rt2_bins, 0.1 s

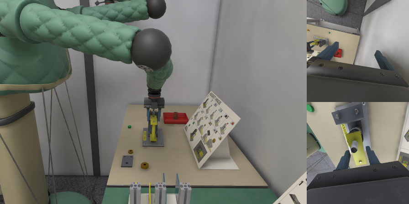R 623 46 137, 0 0 -100, 100 1 0, 48. L 302 577 641, 0 0 -100, 0 100 0, 110. Base. Camera 587 -991 602, 3 94 -33, 100 -2 3

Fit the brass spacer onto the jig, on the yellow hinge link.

0 128 128 135 128 128 128 143 128 128 128 128 128 128 0 128 128 128
